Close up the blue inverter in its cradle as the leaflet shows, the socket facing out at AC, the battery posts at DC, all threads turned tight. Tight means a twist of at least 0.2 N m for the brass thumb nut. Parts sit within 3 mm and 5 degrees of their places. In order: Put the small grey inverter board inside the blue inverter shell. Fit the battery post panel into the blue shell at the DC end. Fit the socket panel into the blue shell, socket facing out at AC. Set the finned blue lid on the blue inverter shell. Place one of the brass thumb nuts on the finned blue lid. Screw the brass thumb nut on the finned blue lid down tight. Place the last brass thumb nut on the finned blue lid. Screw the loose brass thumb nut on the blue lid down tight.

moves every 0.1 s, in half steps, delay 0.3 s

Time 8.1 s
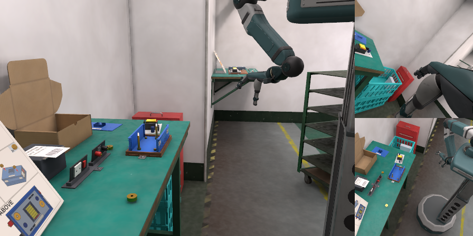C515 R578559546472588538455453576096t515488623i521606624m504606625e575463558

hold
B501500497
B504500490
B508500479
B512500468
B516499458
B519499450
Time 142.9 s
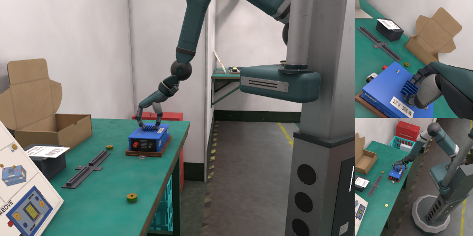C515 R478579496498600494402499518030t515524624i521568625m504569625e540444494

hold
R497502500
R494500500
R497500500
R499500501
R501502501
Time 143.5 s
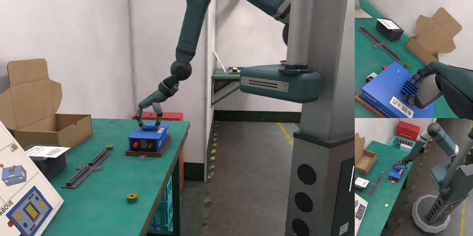C515 R478579496498600495402499518030t515524624i521568625m504568624e540444494

hold
R500504500
R499502501
R500500503
hold
R498498504
R498496504
R500496503
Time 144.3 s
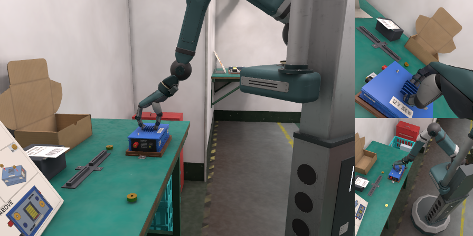C515 R478579497498600495402499518030t516524624i522568625m504568624e540444495

R503496503
R503496503
R503498503500500500500
R503502503
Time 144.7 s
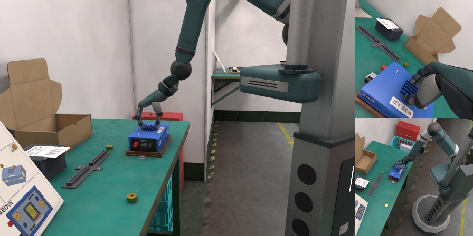C515 R478578497498600495402499518030t516524624i522568625m505568624e540444495

R501504501
R501504501
hold
R501504501
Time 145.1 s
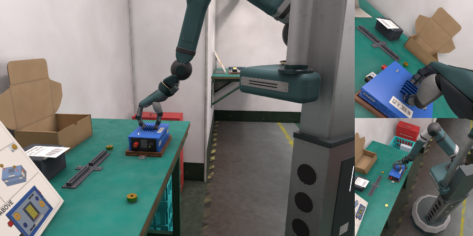C515 R478578497498600495402498518030t516524624i522568625m505568624e540444495

R501502499
R504500502
R506500500
hold
R506496500
R503498500
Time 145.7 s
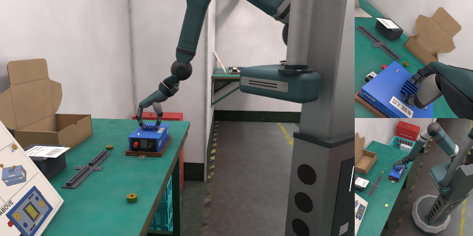C515 R478579497498600495402499518030t516524624i522568625m505569625e540444495

R501500501
hold
hold
Rt502514497
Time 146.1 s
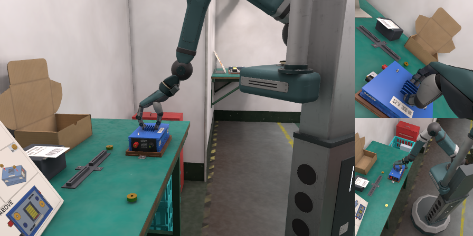C515 R479578497497600495402498518030t516524624i522568625m505569625e540444495

Rt501507499i499495499m500497499
Rt500499500i500501500m500501500
Rt500498500i500502500m500502500
Rt500496500i500504500m500504500
R500500500t500494500i500507500m500506500
Rt500495500
Rt500497500i500503500m500503500
hold
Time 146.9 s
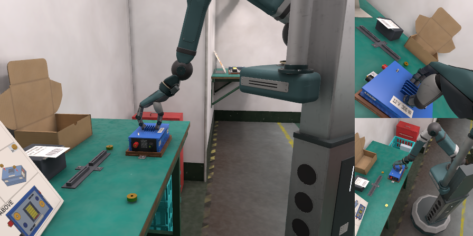C515 R479578497498600495402499518036t516521624i521572626m504573625e540444495

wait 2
R500494500
R501484501
R501468501
R500454500
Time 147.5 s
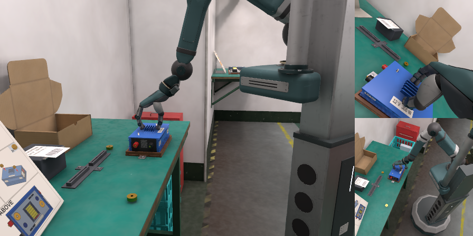C515 R479578497498600495402499518044t515517624i522576626m504577625e540444495

R500454500
R500458500
R500472500
R500488500
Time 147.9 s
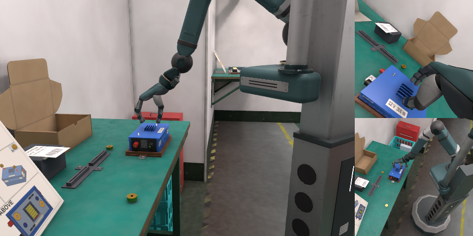C515 R479571497497600495402498518044t515517624i522576626m504577625e544439494

hold
hold
hold
Rt500496501i499505501m500494498
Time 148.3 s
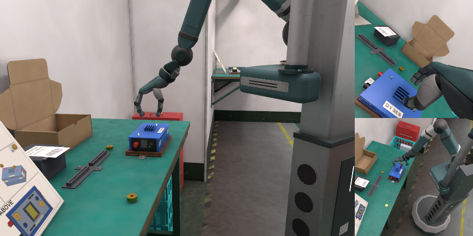C515 R479566497498600495402499518044t515517624i522576626m504577625e548435494

Rt499487502i497515502m500482487
Rt499478501i495522500m501470469
Rt500476498i495522497m501476460
Rt501483497i497514496m502487468
Rm501496480
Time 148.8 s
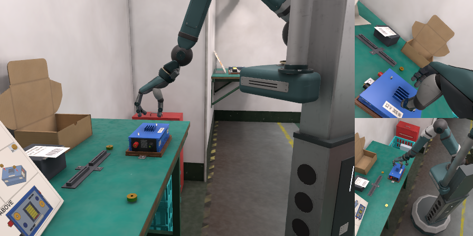C515 R479566497498600495402499518052t515509626i520587628m504563617e548435494

hold
hold
R483500497500498500500t499506501i499493500m500500498
R463500493500496500500t499512501i499488500m500500499
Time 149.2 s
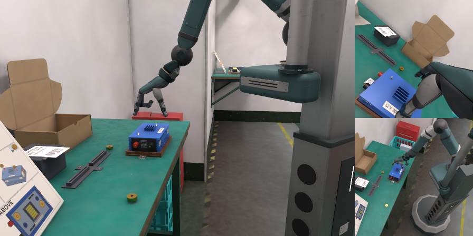C515 R479566497498600495402498518070t515488623i516602625m506544577e548435494

R445500492501494499500t500515501
R431500488503492500500t500513500i500489500
R420500485503490500500t500512500i500487500
R410500484504490499500t500513500i500487500
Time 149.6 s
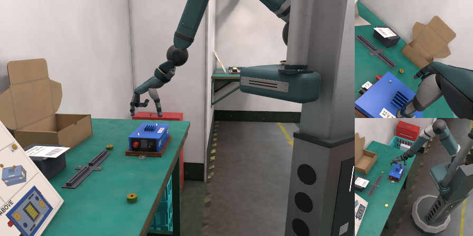C515 R474566496498600496401499516057t515496624i515592625m506544574e547437494

R407504483504490499500t500507500i500499500
R411514485503492500500t500506500i500497500m500500499
R430536487503494500500t500502500i500497500m500501500
R452558490501496501500t500503500m500500501
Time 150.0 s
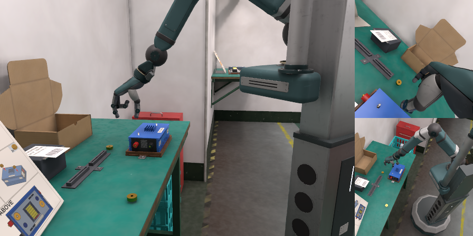C515 R455566493500600498400500509034t515512624i515578625m506543574e540443492

R476568495501498501500t500499500i500499500m500500501
R493564498t501507499i501493499m500500499
R501552499t500503500i500499500m500500499
R503536500t500506499i500494499
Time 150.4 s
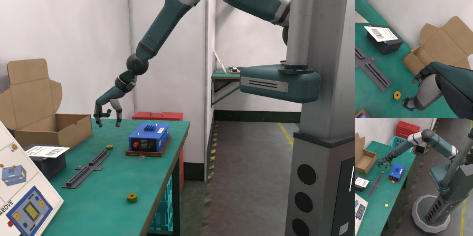C515 R442576491501600500400501505030t515516624i515576625m506544574e531456491

R501518501t500499500i500503500m500500501
R501506501
Ri500503501
hold
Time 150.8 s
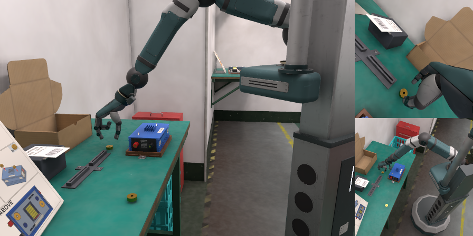C515 R442586491500600500400500504023t515520624i515572625m506544574e527465491

R500502500
R500512500
R500524500
R500528500
R500528500
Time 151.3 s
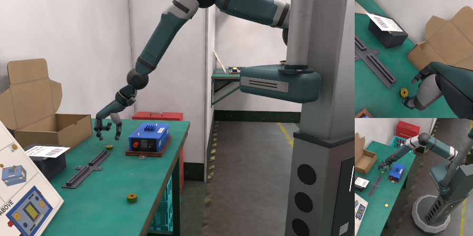C515 R442586491500600500400500505026t515518624i515575626m506544574e527466491

R500524500
R501520499
R500512500
hold
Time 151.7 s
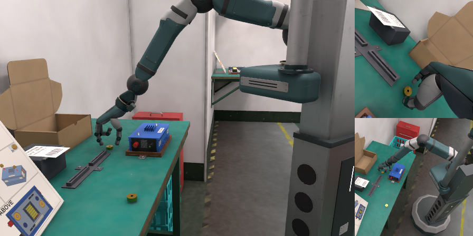C515 R441592491500600500400500505026t515518624i515575626m506544574e525470491

hold
hold
Rt500505501i500494500
hold
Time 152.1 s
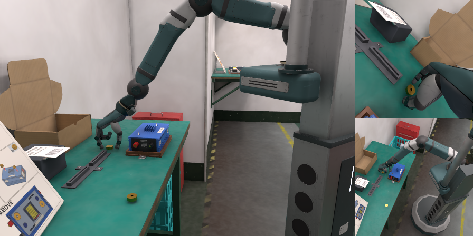C515 R441595491500600500400500504026t515518624i515575626m506544574e524472491

Rt500505500i500494500
Rt500506500i500494500
Rt500505500i500494500
Rt500505500i500493500
Rt499505500i500493500
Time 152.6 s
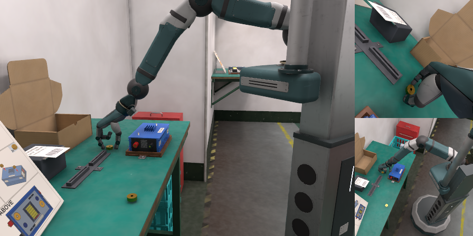C515 R441594491500600500400500505019t515523625i515570626m506544574e524472491

Rt499501500
Rt500504499i500494498m500500499
Rt501509498i501491497m500500497
Rt502512496i502489496
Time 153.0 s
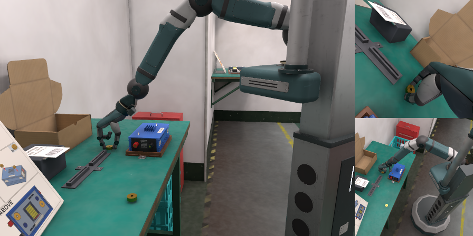C515 R441594491500600500400500505012t515527625i515564627m506544574e524472491

Rm500500497
Rt502513497i502489497m500500497
Rm500500497
Rm500500497
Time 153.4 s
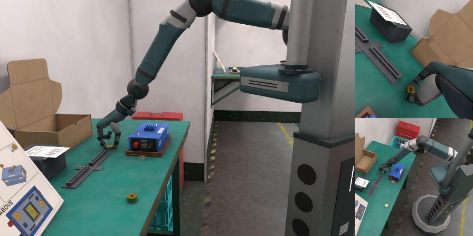C515 R441595491500600500400500505010t515528624i515562626m506544572e524472491

hold
Rt501512497m500500497
hold
hold
R501490499t502512497m500500497
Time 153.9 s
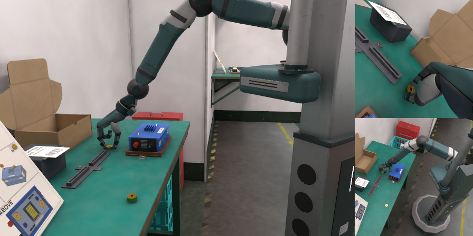C515 R441594491500600500400500505010t515528625i516563626m507544568e524472491

R501480499
R500468500501498501500
R500458500
R500450500500500500500
R500448500
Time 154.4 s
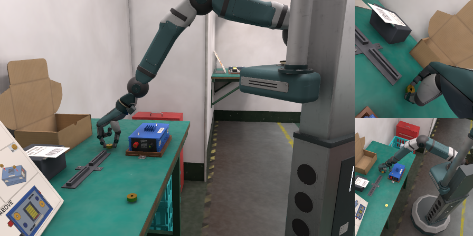C515 R442593490500600500400500504010t515529625i516563626m507544564e525470491

R500456500
R501470501
R500484500
hold
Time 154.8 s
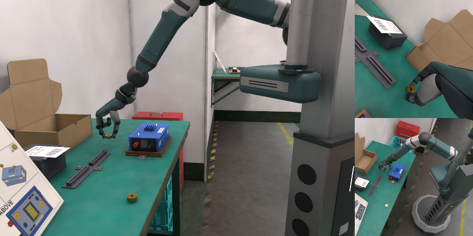C515 R441582490499600500400499504010t515529625i516563626m507544564e528463491

R500498500
hold
R503498500
R507484499
